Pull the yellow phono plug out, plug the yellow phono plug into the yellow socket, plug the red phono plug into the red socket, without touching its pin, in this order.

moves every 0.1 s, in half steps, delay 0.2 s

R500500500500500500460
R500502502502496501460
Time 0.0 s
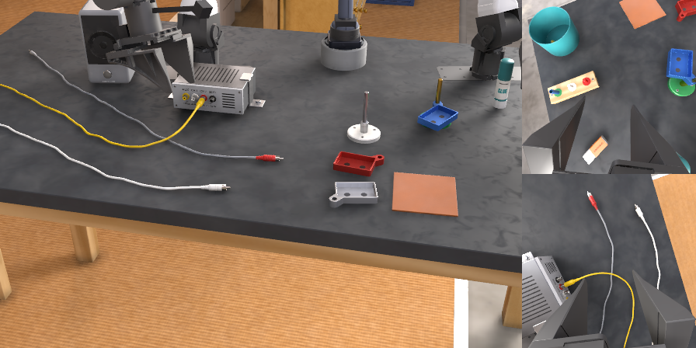C533 R462633531514592463459471413074 L623639529472582450430518569075

R503504505505490505470
R504504509507482511500
R506504515511476514500
R507506519515468519500
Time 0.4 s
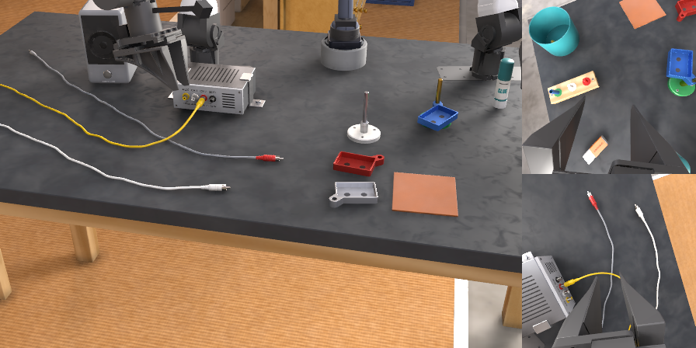C533 R463633532514592464462471412034 L623639529472582450430518569075

R507506523518460525500
R509510529523454528500
R510514535526450531500
R509516537528448532500
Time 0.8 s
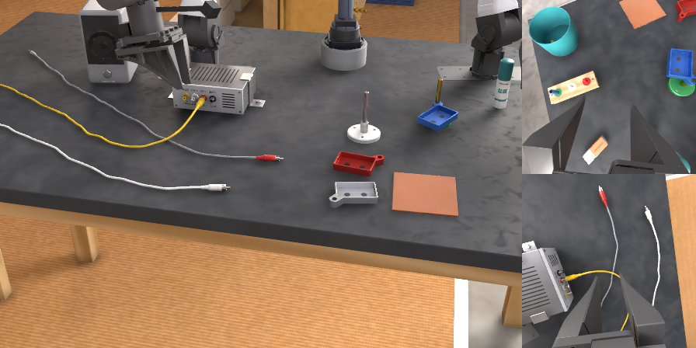C533 R465633533511595469477473407034 L623639529472582450430518569075

R505516540528446532500
R503514540529446534500
R501512541529446534500
R501512541529446534500
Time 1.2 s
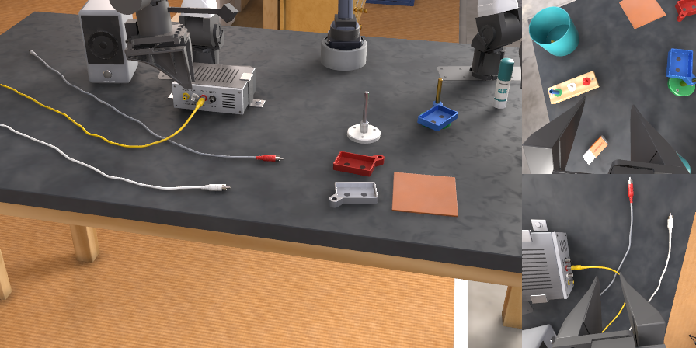C533 R468636536503598482506482402034 L623639529472582450430518569075

R501510541529444534500
R499510541529446534500
R499508539527446535500
R497508538527446535500
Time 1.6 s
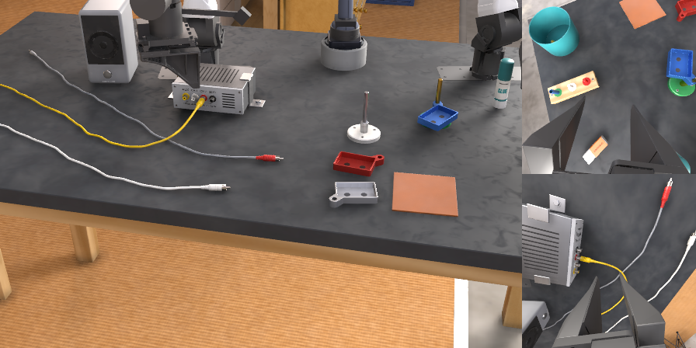C533 R470637540494599491528493404034 L623639529472582450430518569075

R496508536527446535500
R493508532527446535500
R492510529527446537500
R492508527527446537500
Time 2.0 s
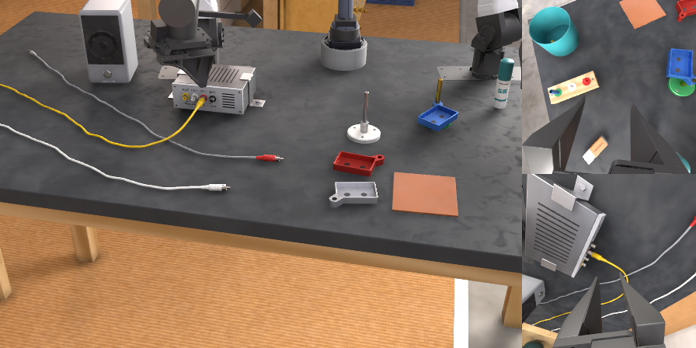C533 R472639545480598498553509416034 L623639529472582450430518569075

R491506523525446537500
R490504521525446535500
R488504517525446535500
R487506515525446535500
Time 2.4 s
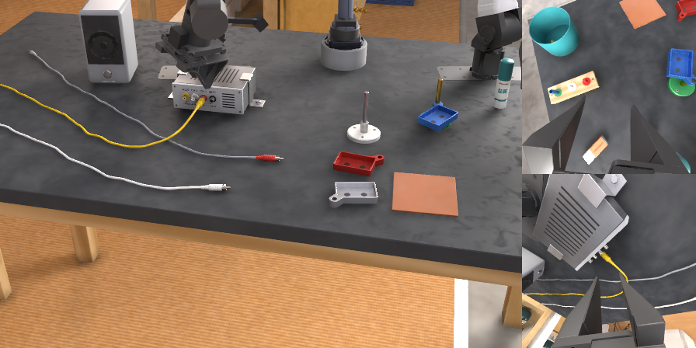C533 R474641548468595501568524430034 L623639529472582450430518569075

R487506515525446537500
R487508513525446537500
R485508514527446537500
R485516514527446537500
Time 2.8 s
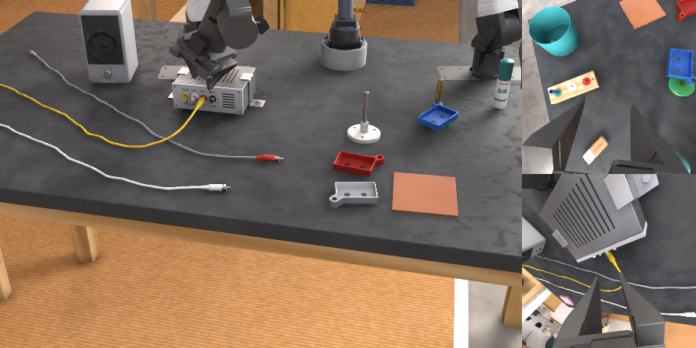C533 R475643549454589499579540453034 L623639529472582450430518569075

R487524513527446537500
R486526511522454532500
hold
R487514497508480515500
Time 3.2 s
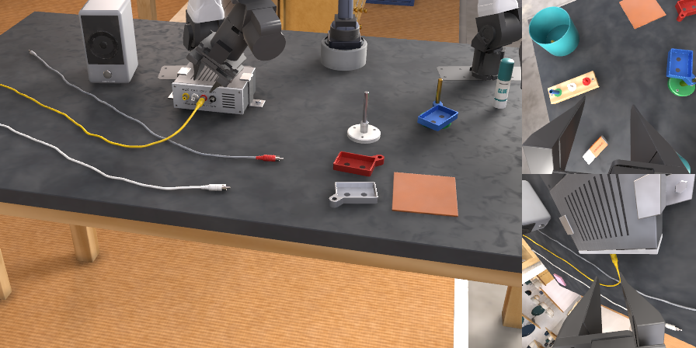C533 R475645551444583497581553474034 L623639529472582450430518569075

hold
hold
hold
R495510495
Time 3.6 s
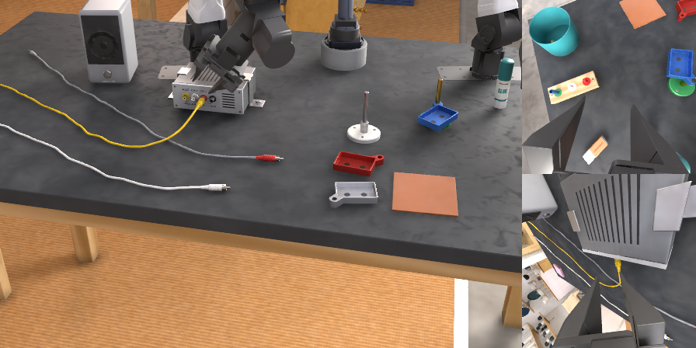C533 R474646551441581495580557481034 L623639529472582450430518569075

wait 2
R504522493487498499500
R510534489476500493500
R508544490469502491500
R501540487467504489500
